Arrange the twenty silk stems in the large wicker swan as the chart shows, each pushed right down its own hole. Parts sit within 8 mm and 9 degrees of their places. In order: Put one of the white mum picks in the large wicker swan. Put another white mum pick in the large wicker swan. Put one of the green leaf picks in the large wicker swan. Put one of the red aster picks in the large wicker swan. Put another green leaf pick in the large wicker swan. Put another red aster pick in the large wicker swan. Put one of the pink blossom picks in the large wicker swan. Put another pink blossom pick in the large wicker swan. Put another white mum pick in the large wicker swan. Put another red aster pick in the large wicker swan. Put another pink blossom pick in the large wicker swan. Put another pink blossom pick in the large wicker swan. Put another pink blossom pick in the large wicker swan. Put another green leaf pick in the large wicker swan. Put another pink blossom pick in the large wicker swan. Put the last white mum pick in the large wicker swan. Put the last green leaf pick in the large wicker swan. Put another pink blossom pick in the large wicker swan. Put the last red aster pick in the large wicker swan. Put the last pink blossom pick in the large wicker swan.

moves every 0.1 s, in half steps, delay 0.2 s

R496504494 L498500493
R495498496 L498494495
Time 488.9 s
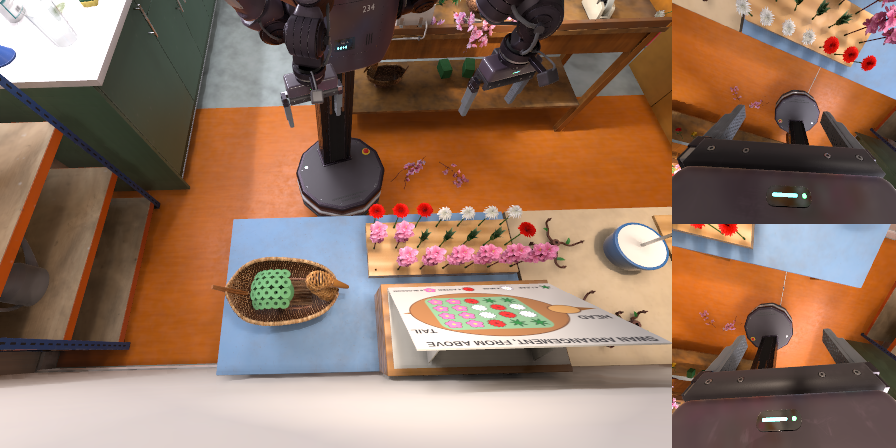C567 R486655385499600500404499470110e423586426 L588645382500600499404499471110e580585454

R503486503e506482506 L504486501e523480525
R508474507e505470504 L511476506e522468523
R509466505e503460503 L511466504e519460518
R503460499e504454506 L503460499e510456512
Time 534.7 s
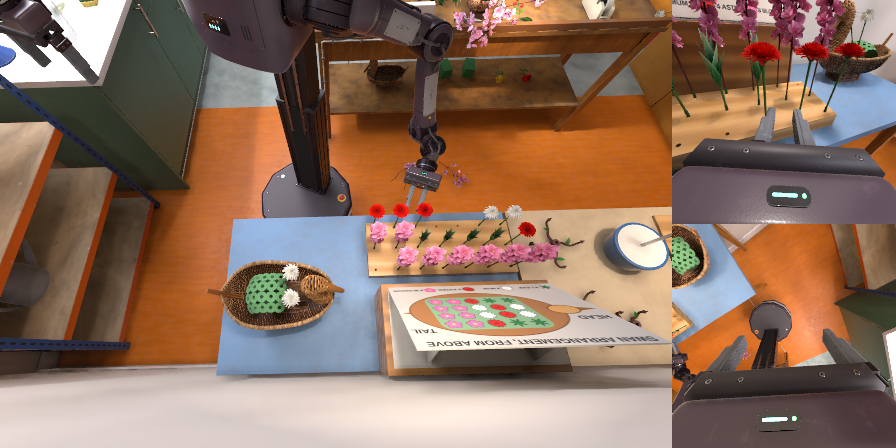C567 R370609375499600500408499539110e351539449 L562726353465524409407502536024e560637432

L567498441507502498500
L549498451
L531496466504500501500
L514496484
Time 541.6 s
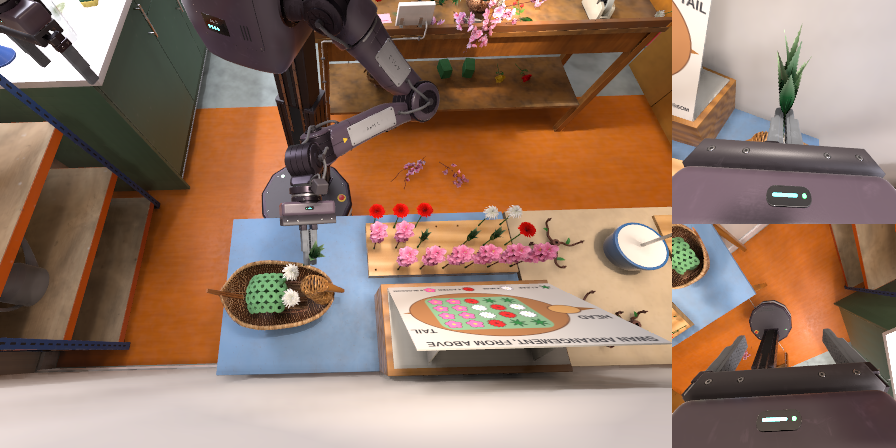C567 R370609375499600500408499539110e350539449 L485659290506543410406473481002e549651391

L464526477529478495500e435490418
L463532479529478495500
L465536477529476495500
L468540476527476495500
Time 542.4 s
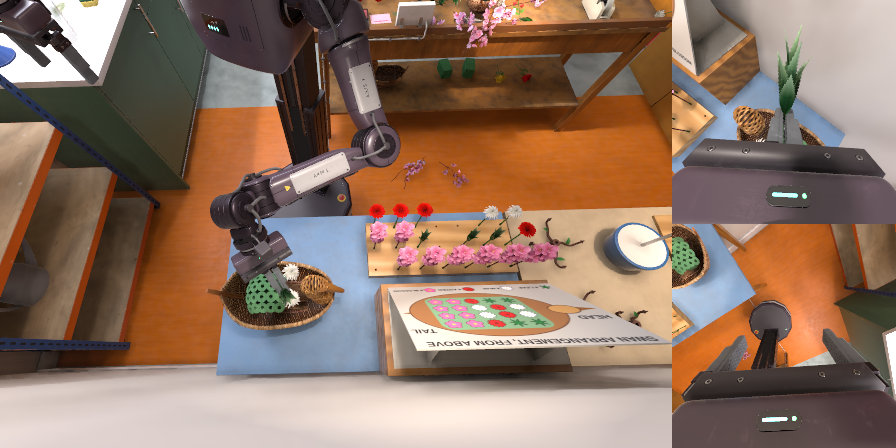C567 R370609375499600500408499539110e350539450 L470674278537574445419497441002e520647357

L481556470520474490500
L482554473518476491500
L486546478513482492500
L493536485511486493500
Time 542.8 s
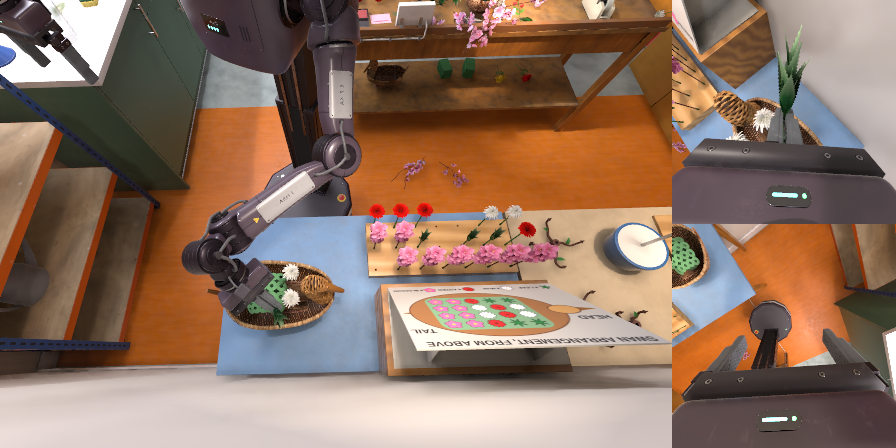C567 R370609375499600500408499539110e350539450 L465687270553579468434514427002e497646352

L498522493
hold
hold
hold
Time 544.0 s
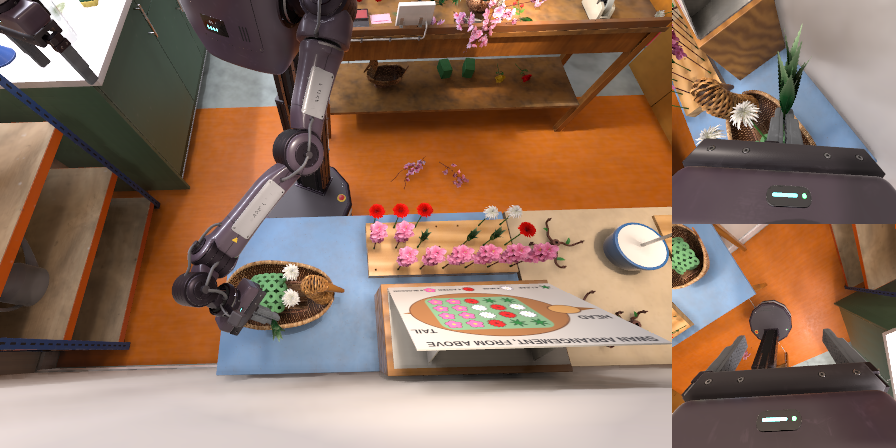C567 R370609375500600500408499539110e350539450 L462695266559578480443524421002e480640350

L518512498500498500500
L531528496
L530532498500498500500
L523528502
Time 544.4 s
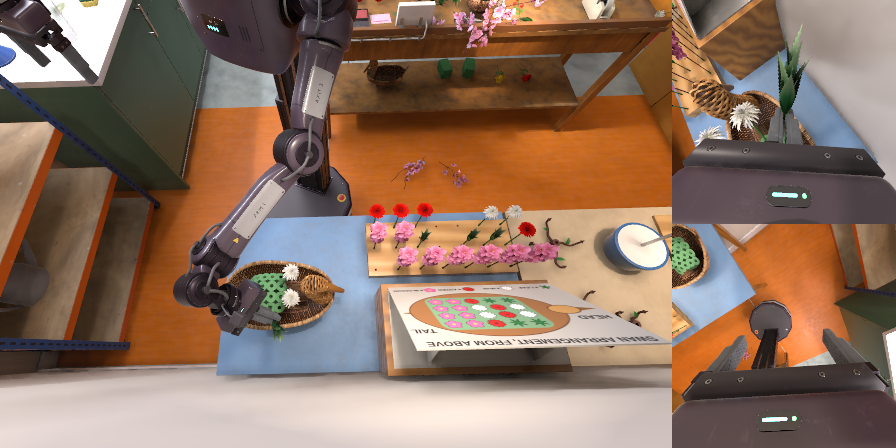C567 R370609376499600500408499539110e350539450 L464696266560578481443524421002e480640350

L513520506
L502516511
L494520517
L490526522
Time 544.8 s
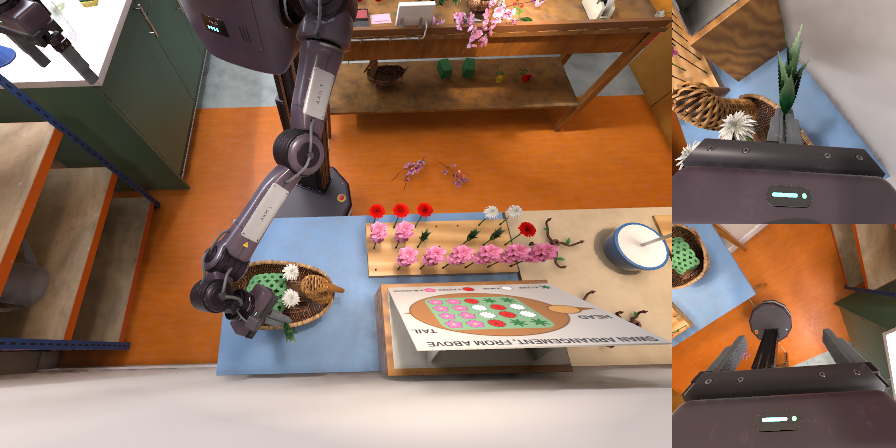C567 R370609375499600500408499539110e350539450 L468703265560578482444524421002e480641351

L490528524
L489524519
L495514513
hold
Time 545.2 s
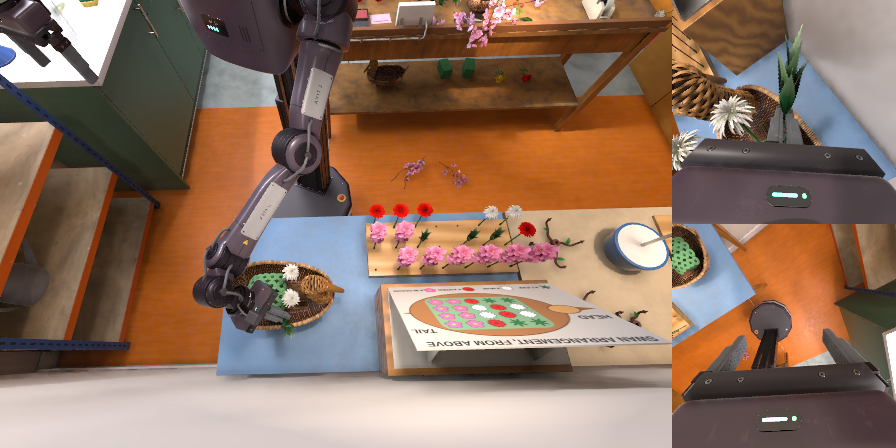C567 R370609375499600500408499539110e350539450 L466709269560578481444524421002e478643353

hold
L503496503
L503496503500500500514
L502496505500500500512
hold
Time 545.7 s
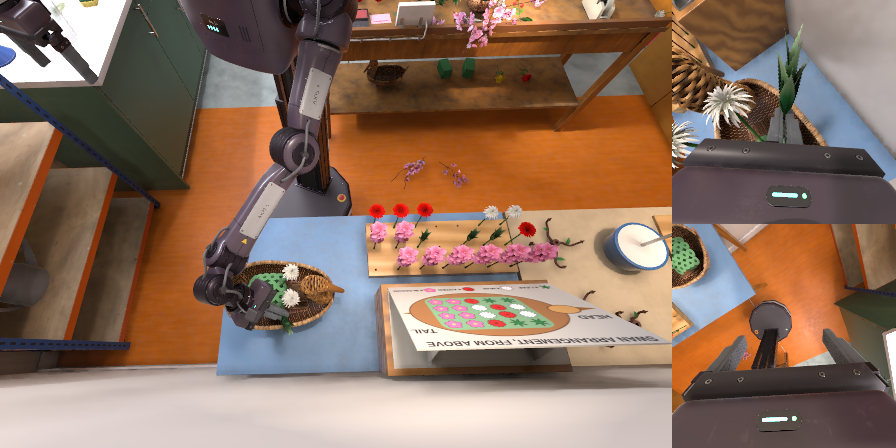C567 R370609375500600500408499539110e350539450 L465711270560578482444524421002e477644354

hold
L503498503
hold
hold
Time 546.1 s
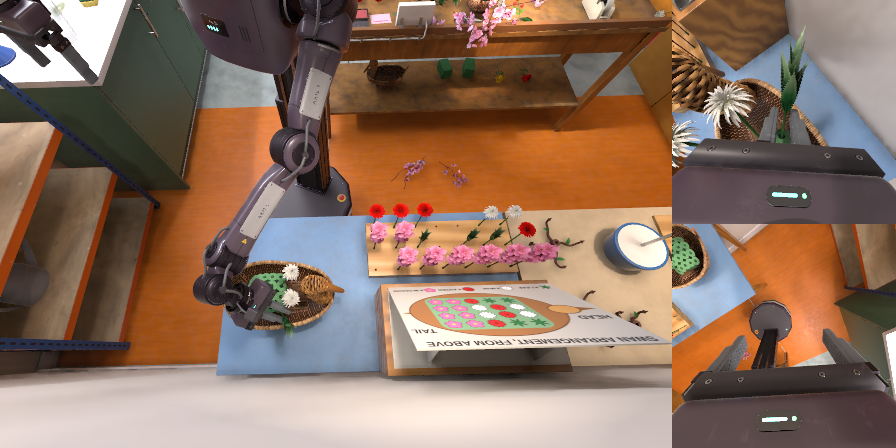C567 R370609375499600500408499539110e350539450 L465711270560578482444524421016e477644354

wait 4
L504496506
hold
hold
hold
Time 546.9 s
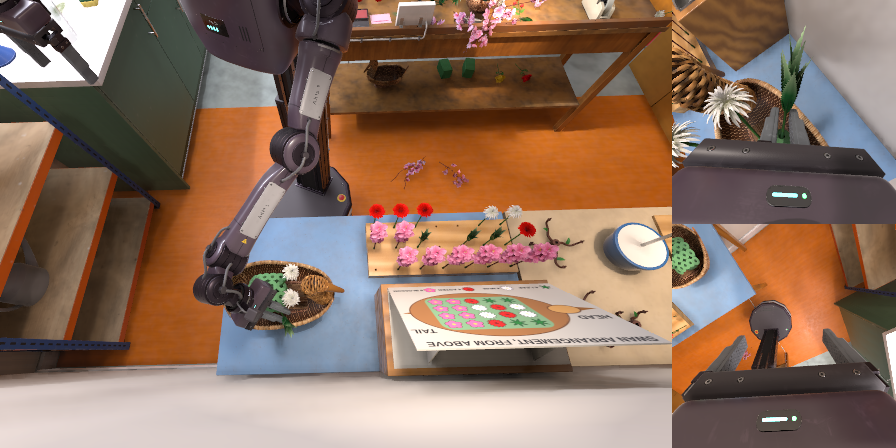C567 R370609375500600500408499539110e350539450 L465711270560578482444524421014e477644354

L486474510
L467452516497502501500
L464456519492510506500
L471472522487518513509
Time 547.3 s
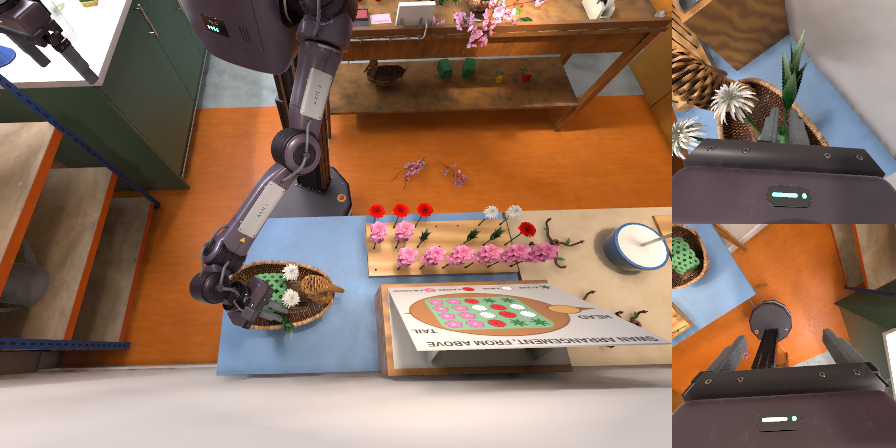C567 R370609375499600500408499539110e350539450 L463707271559578481444524421014e478644354

L480486523484524516500
L484494522481526517500
L486498523481526519500
L486498523479526518500
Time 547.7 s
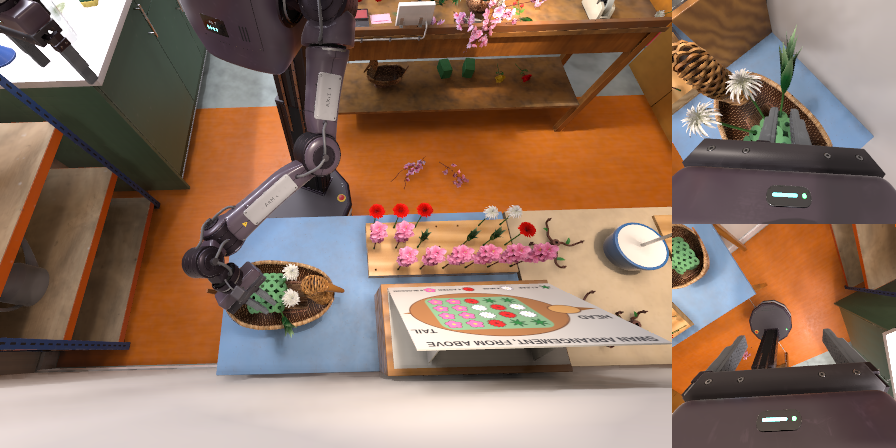C567 R370609376500600500408500539110e350539450 L456702275548580465431510428023e489650356

L488500523480526516500
L487500525480526516500
L489500526479526518500e553530554
L493500527477526517500e553528561
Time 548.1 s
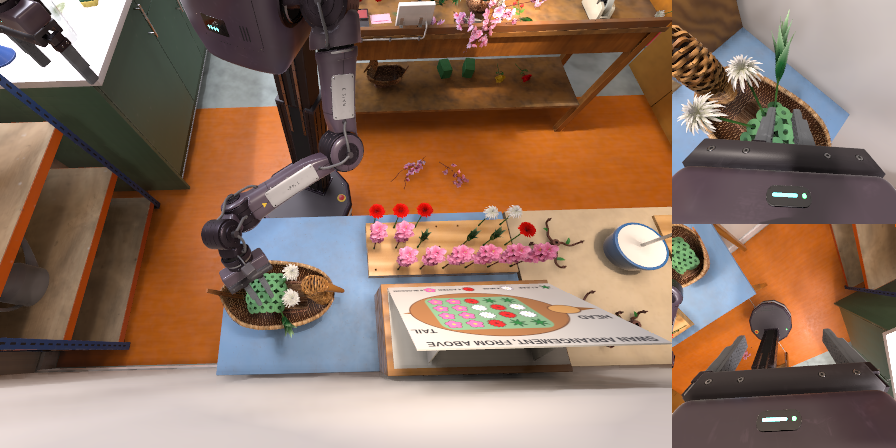C567 R370609375500600500408500539110e350539450 L453702280528579445418490444023e503658365

L494498530478526516500
L495498532478526516500
L499498534476526515500
L502500537473524516500
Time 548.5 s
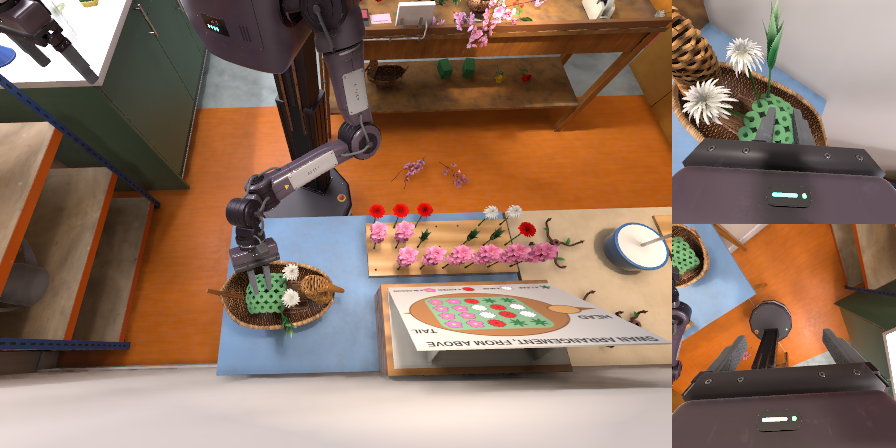C567 R370609375500600500408499539110e350539450 L451702286506570429411471464023e515665378

L508500543473522516500
L513500549472522514500
L521500556470520513500e572472538
L532500562468518512500
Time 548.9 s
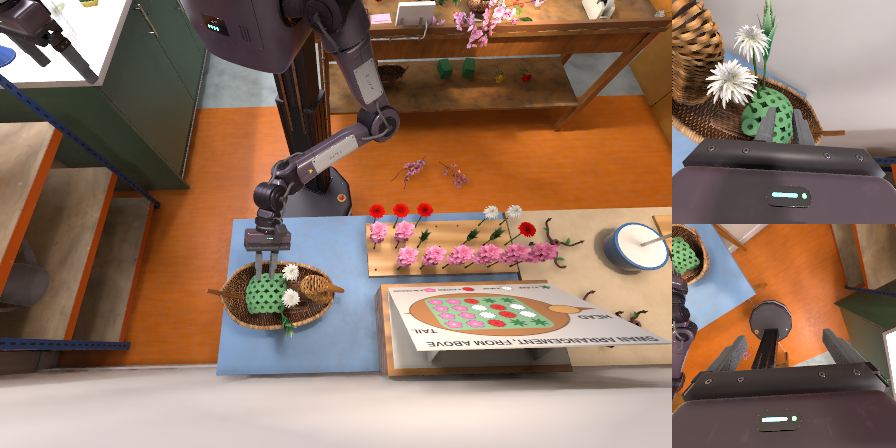C567 R370609375500600500408500539110e350539449 L452702294485555418411456487023e528665392

L543500570466514512500
L555502580467512510500
L564504584468508506500
L571506584472504503500
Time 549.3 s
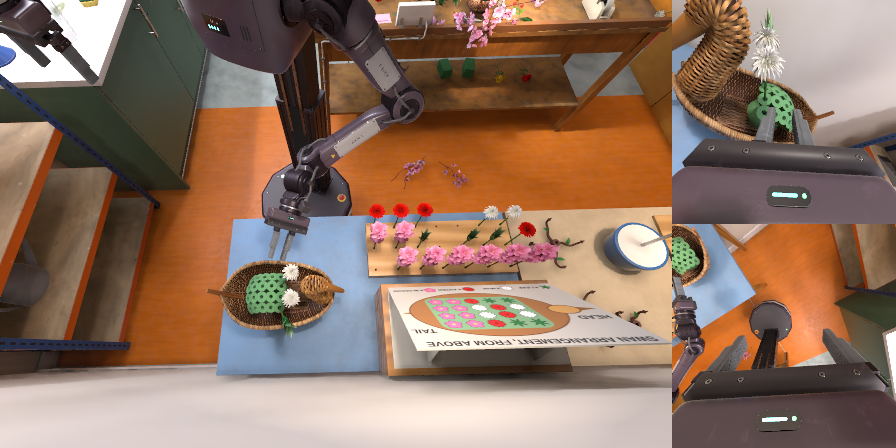C567 R370609375499600500408499539110e350539449 L459702308470532410415448510023e544658402

L574508581475504500500e531468532
L574512579477504498500e527470526
L578514576480506497500
L580516574482506496500
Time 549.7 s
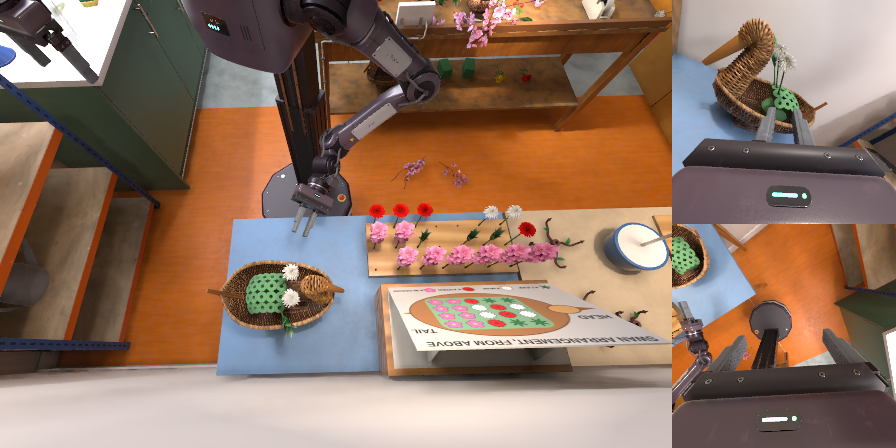C567 R370609376499600500408499539110e350539449 L475704327464513408417450525023e554650411

L583518571484506492500
L585518567487506489500
L589518560489506488500
L592520553492508487500
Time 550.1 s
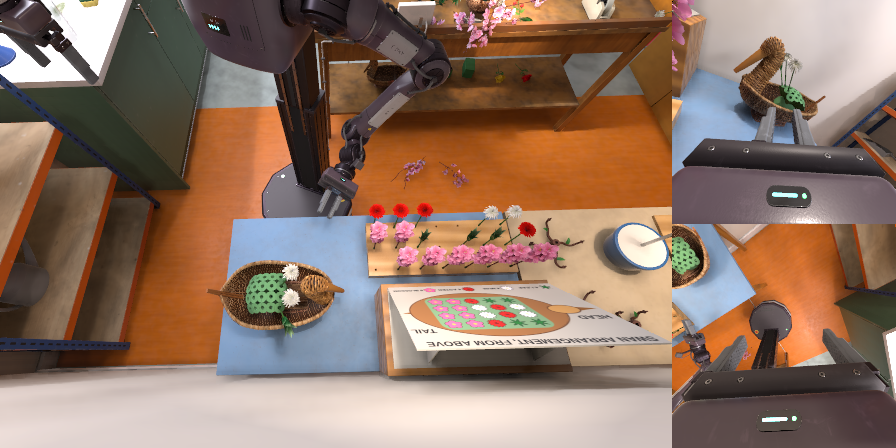C567 R370609375499600500408499539110e350539449 L492707342460504409417457535023e559643417

L595522543494508485500e510478527
L600522537495508483500e507482528
L601522531498508482500e505482529
L604520523498508480500
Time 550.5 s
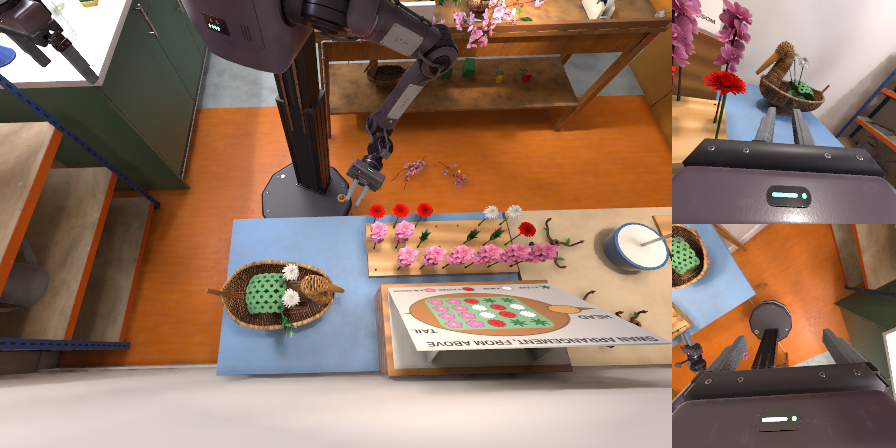C567 R370609375499600500408499539110e350539449 L513712353454504411415468542023e562638421

L607520516501506479500
L606520507501506479500
L606520499502506477500
L606518492504504476500
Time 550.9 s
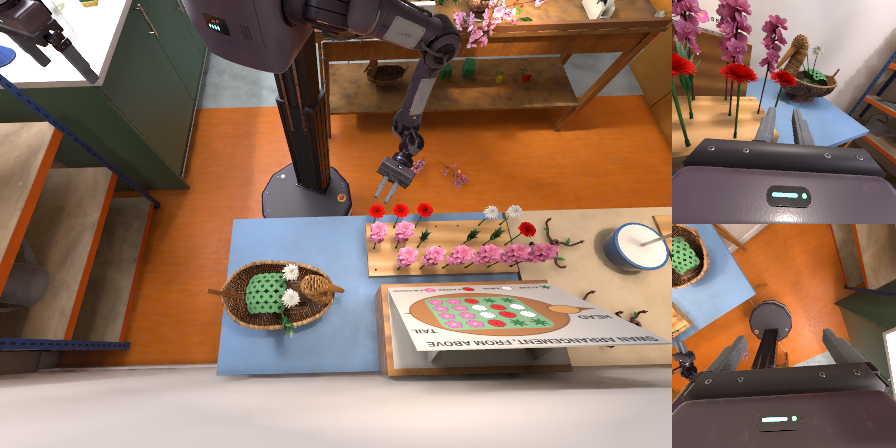C567 R370609375499600500408499539110e350539449 L536717357450511414414481548023e563635426

L601516489504502476500
L594514486505502479500
L575510486504500482500
L551504488502500488500
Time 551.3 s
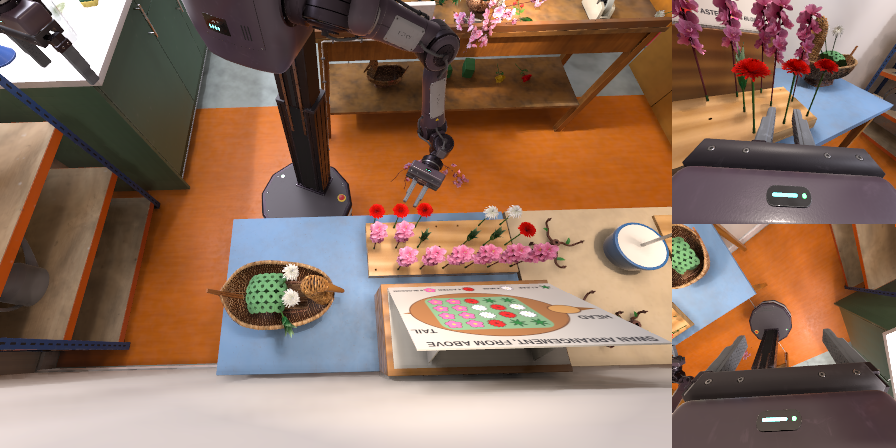C567 R370609375499600500408499539110e350539449 L559721355450522417414495551023e562636425

L525502496502498494500
L506498500
hold
hold
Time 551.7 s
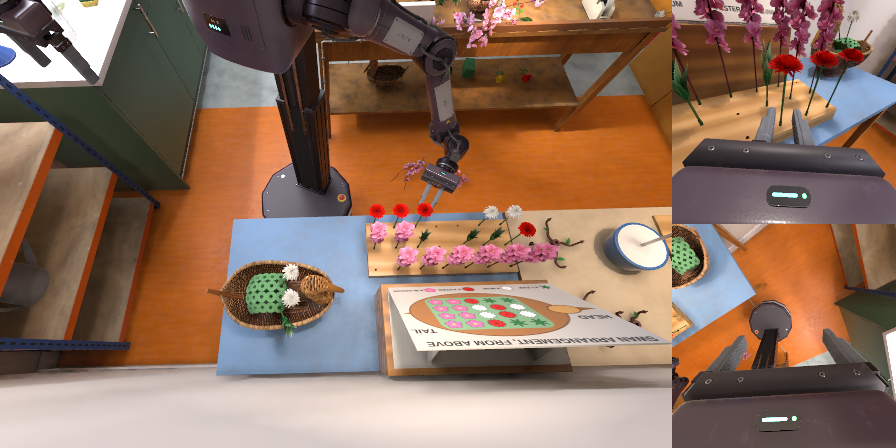C567 R370609375499600500408499539110e350539449 L569722353452528417414500550023e561639423

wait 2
L497500501
L493500502
L495500502
hold
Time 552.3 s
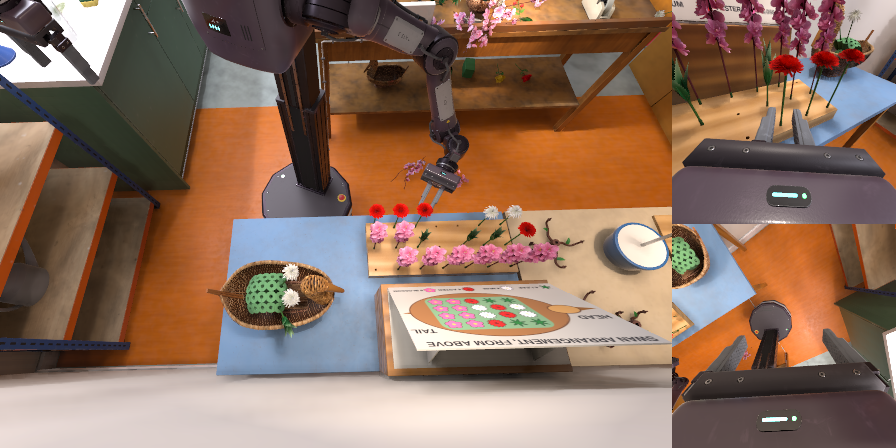C567 R370609375499600500408499539110e350539449 L569722353452528417414500550023e561638423

L499498502
hold
L497500497
L488506475498502499500
L477512456497502501500
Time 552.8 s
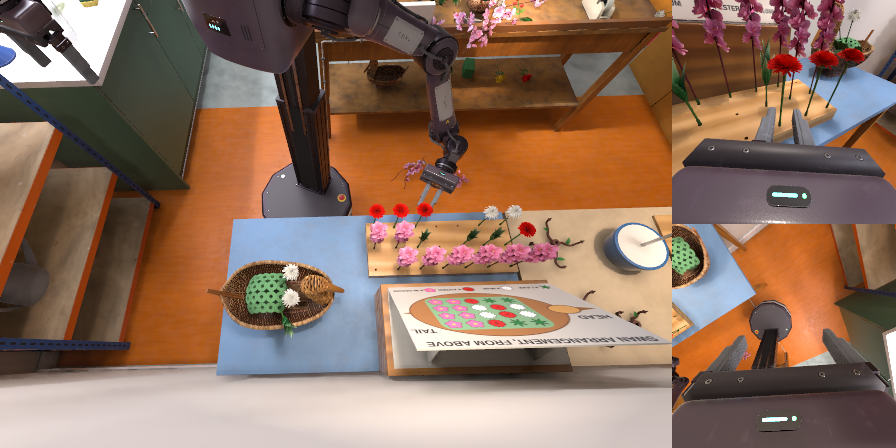C567 R370609375499600500408499539110e350539449 L568723353452528417414500550023e561638423

L474514453497502501500
L478512465
L487504483
hold
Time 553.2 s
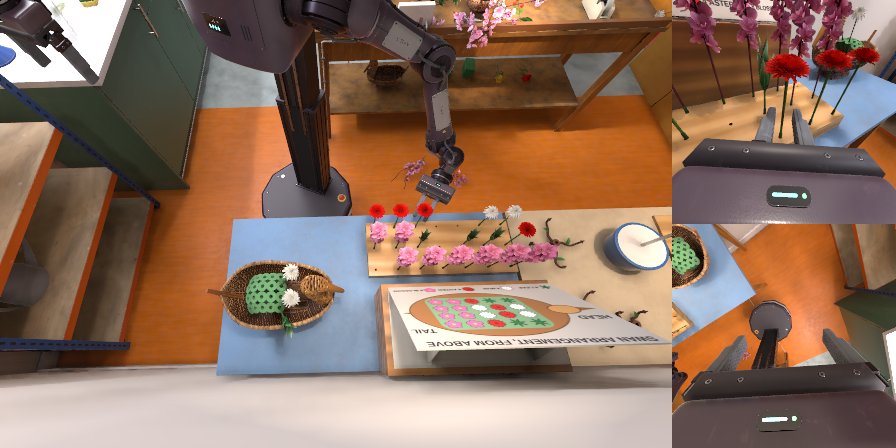C567 R370609375499600500408499539110e350539449 L564725344450526417414501552023e560641419

L501498504
L501498503500500500477
hold
hold
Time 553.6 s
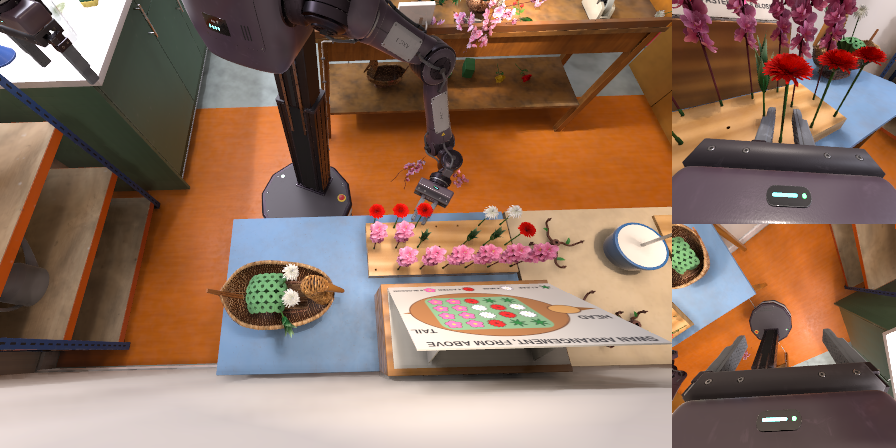C567 R370609375499600500408499539110e350539449 L563726342450526417414501551023e560641418

hold
hold
hold
hold
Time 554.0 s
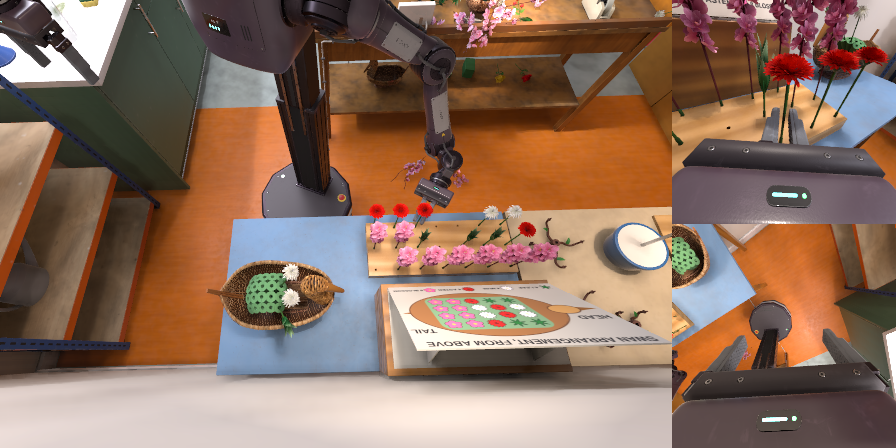C567 R370609375499600500408499539110e350539449 L563726342450526417414500551005e560641418

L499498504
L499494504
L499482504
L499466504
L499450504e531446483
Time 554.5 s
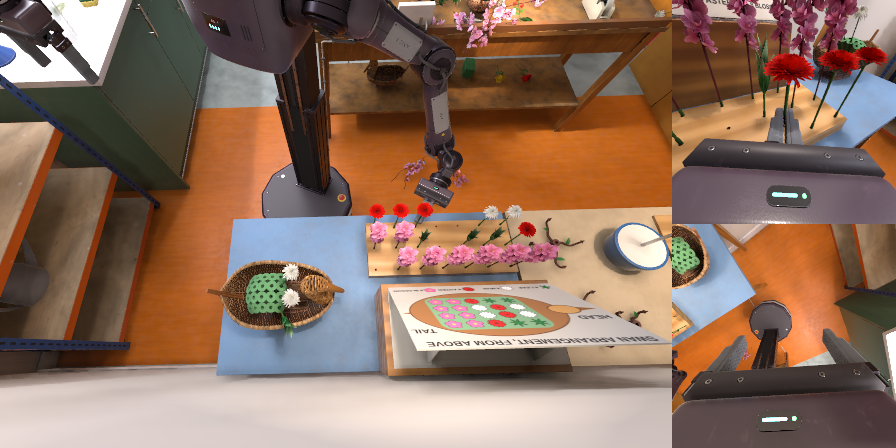C567 R370609375499600500408499539110e350539449 L563726342451526417414501551002e560641418

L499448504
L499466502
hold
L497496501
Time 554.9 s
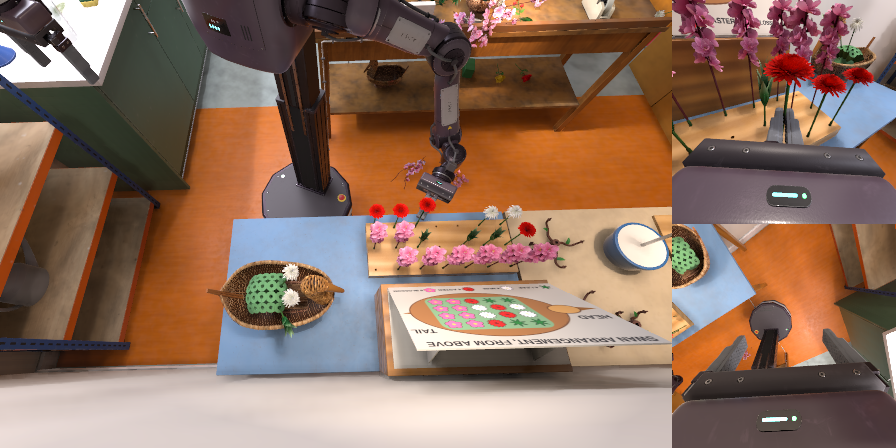C567 R370609375499600500408499539110e350539449 L563717342451527417414500551003e567630415

hold
L499498504
hold
hold
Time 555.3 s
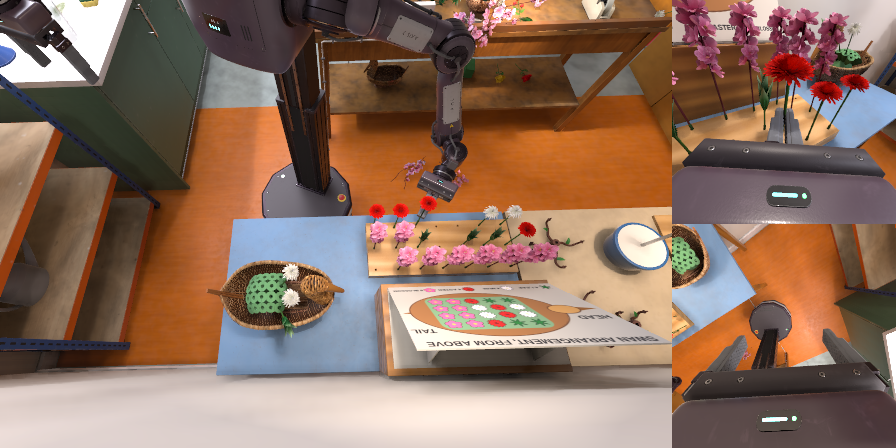C567 R370609375499600500408499539110e350539449 L563715342450526417414500551002e567629415

L487498514502500505500
L467496535504500514500
L442496550505498523500
L420498555506496532500
L406498546505494534500
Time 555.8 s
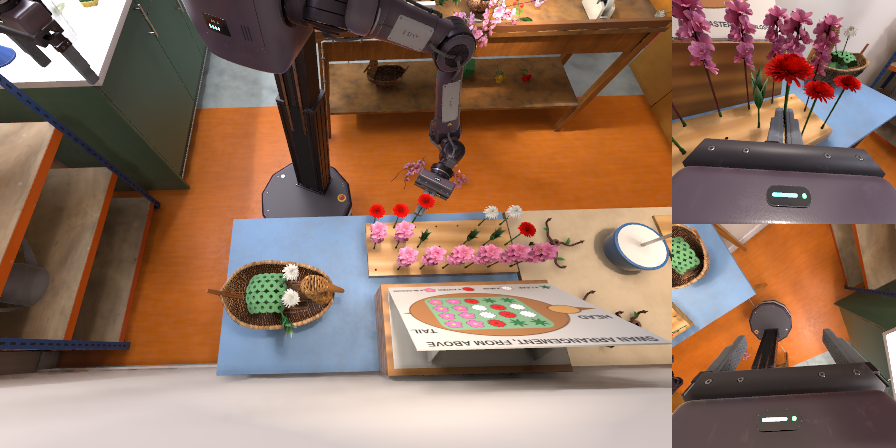C567 R370609375499600500408499539110e350539449 L560715345449525418414495551002e567628416

L400498531503492533500
L397498515504492531500
L396496502503492527500
L398490490505492523500
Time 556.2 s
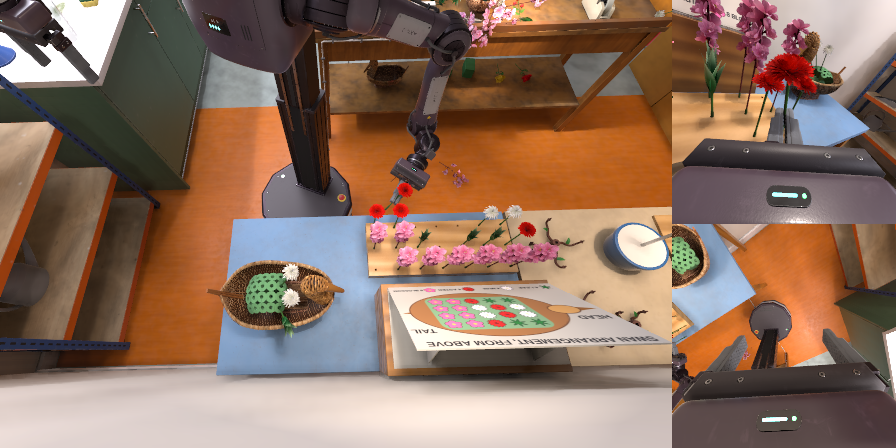C567 R370609376499600500408499539110e350539449 L540715355448516416416473546002e566630422

L398486482504492520500e493514489
L401480474503494516500
L404476467504496512500
L407472462506496506500
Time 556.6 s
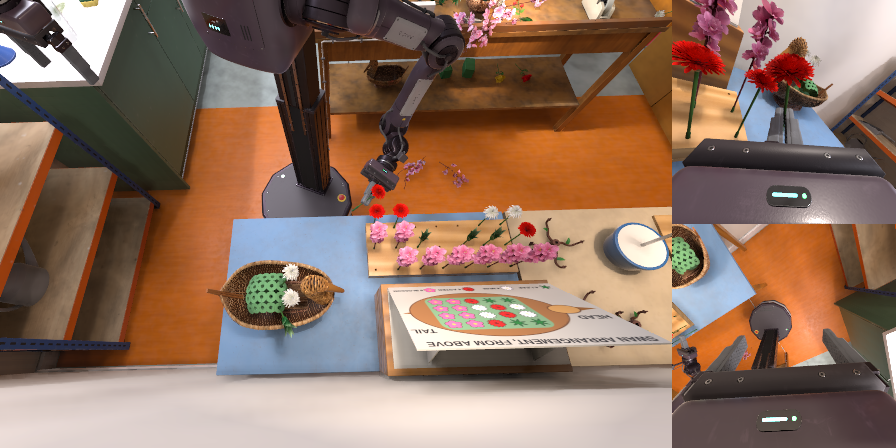C567 R370609375499600500408499539110e350539449 L518714352452509413419456540002e564634423

L411468457506498502500
L415468453506500500500
L415468452508500496500
L415466452510502491500
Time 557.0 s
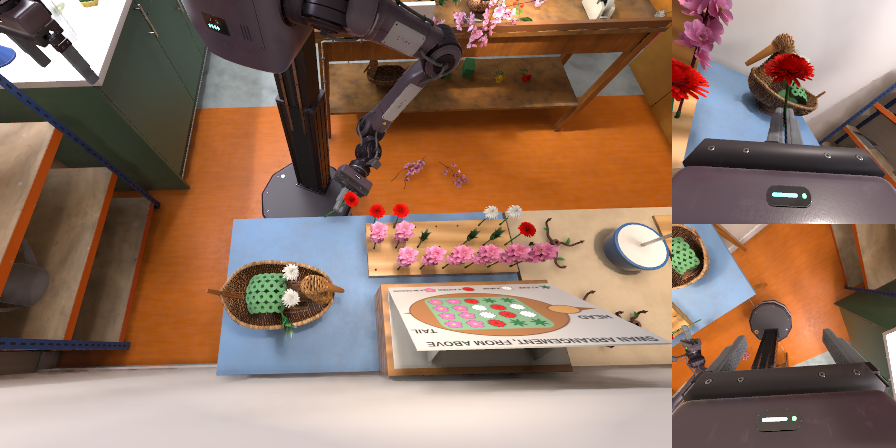C567 R370609375499600500408499539110e350539449 L497708343455510411421450535002e563636418

L418466450513502487500
L421468447514502484500
L422468443515504480500e488518456
L425472440517502474500e480526453
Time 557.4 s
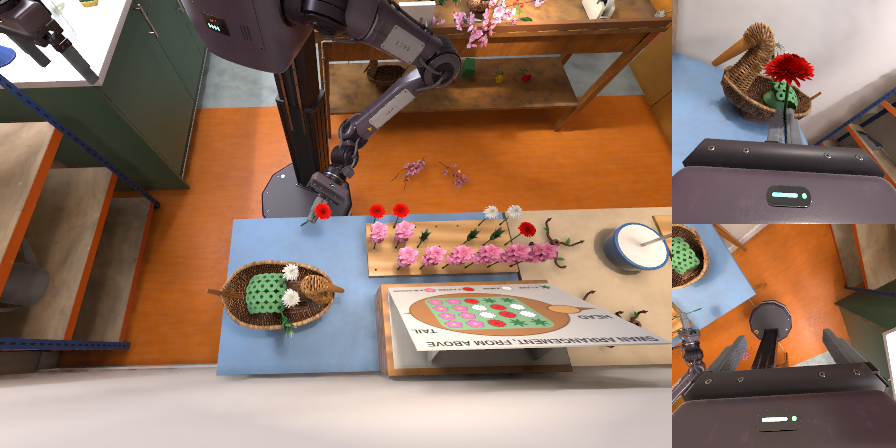C567 R370609375499600500408499539110e350539449 L478701332455519413418452532002e562639412

L432474438519500470500e467538455
L439478439519498470500e456548455
L445482439519496469500e442554453
L452484437519494469500e429556448
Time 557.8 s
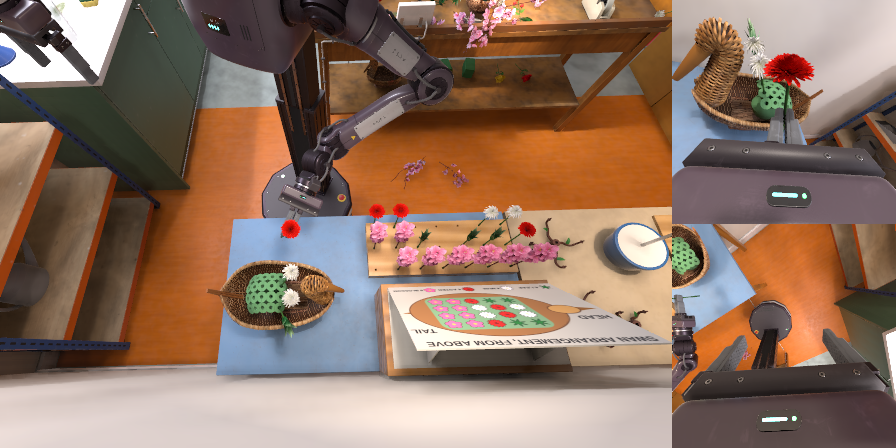C567 R370609375499600500408499539110e350539449 L462695318460537416411464527002e557645403

L459488435517492470500e418552442
L465492431517488470500e410546437
L467494429517488470500e404534429
L473494425517486470500
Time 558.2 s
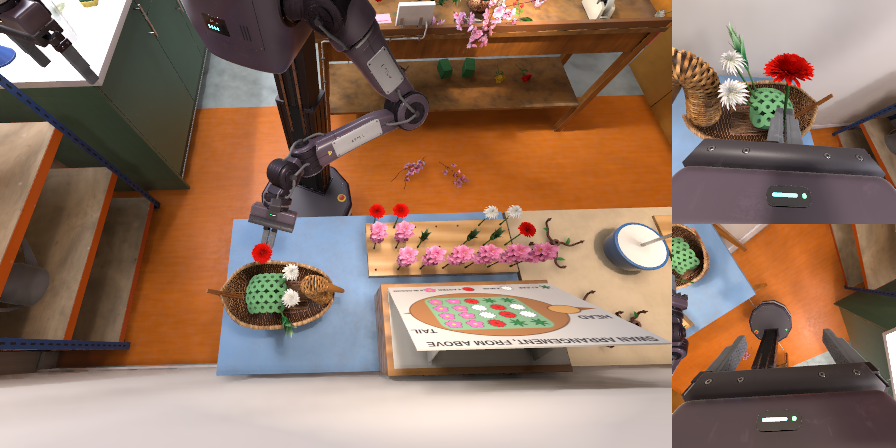C567 R370609375499600500408499539110e350539449 L451692303474556421403483519002e543657392

L477494420514484471500
L480492417512484472500
L486492417511484474500
L493492430509486480500
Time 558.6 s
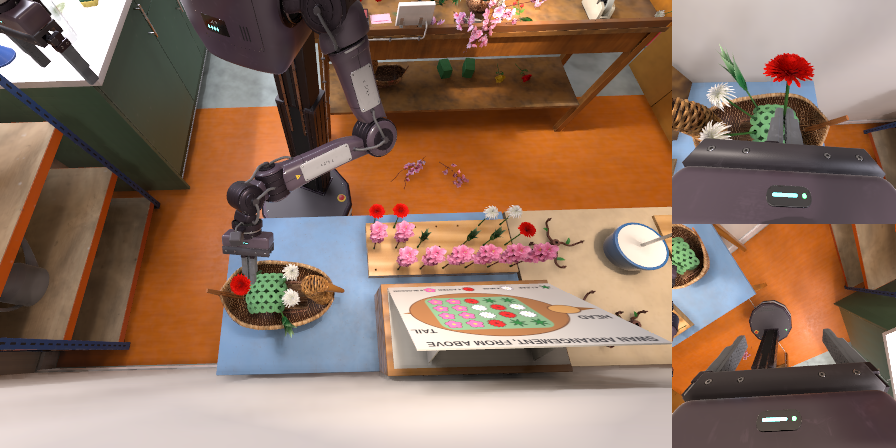C567 R370609375499600500408499539110e350539449 L445691286497569427400504508002e522661374

L496494450505490485500
L499496472
L501496492501498498500
hold
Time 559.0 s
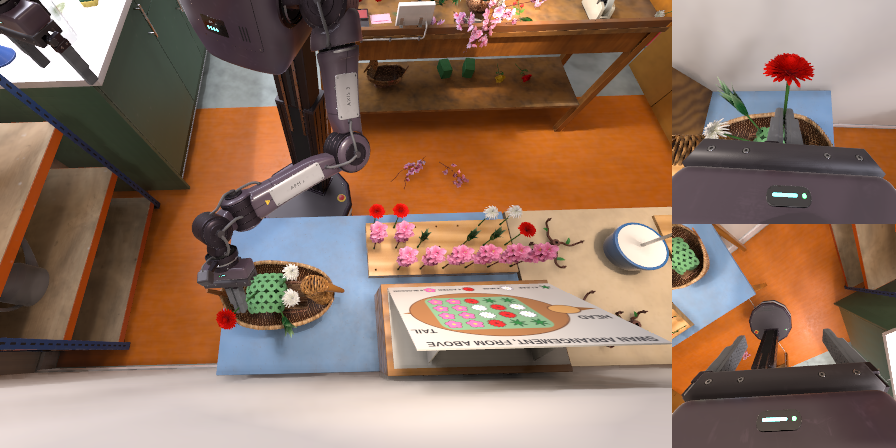C567 R369610375499600500408499539110e350539450 L442690270516573433402520498002e506656361

hold
hold
hold
L502500501
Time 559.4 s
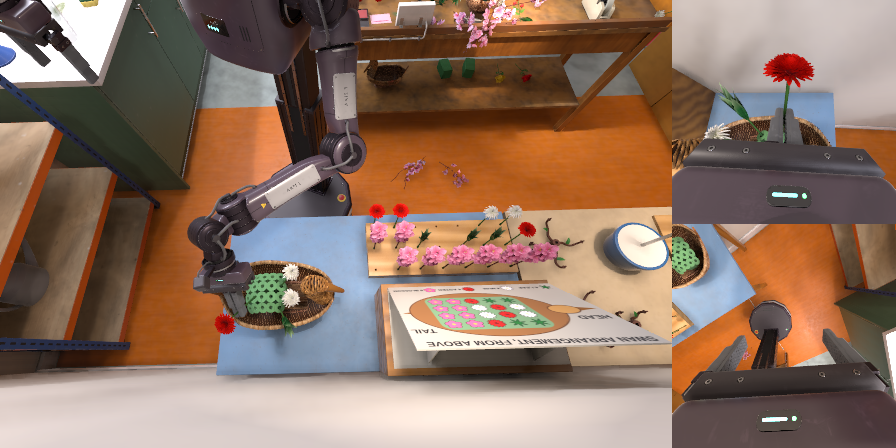C567 R370609376499600500408499539110e350539450 L442690269517573434402521498002e504655360

L503500499
hold
hold
L503500499
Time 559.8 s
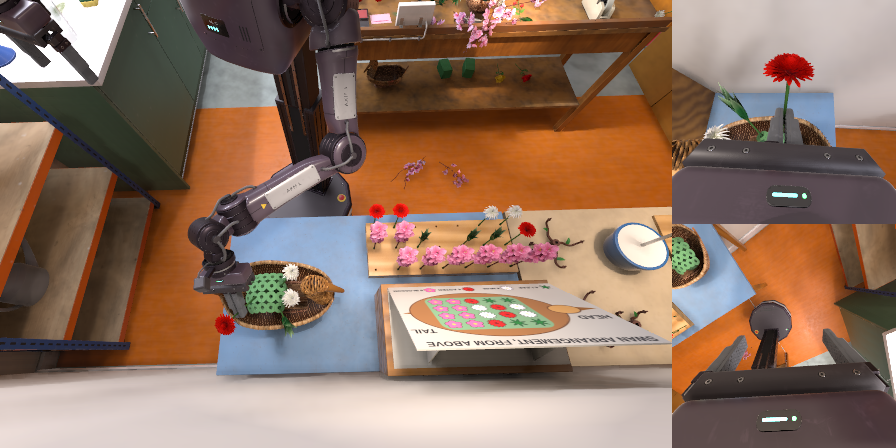C567 R370609375500600500408499539110e350539450 L442691268517573434402521498002e504655360

L505510485498502499500
L508520471
L510526472
L509526480
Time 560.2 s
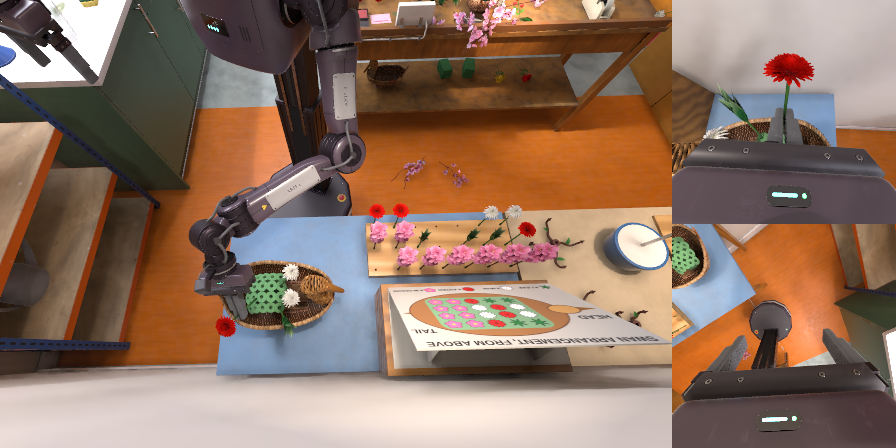C567 R370609376499600500408499539110e350539450 L443692267517572433402521498002e504655360

L506522494
L505518504
L507524515
L510528520
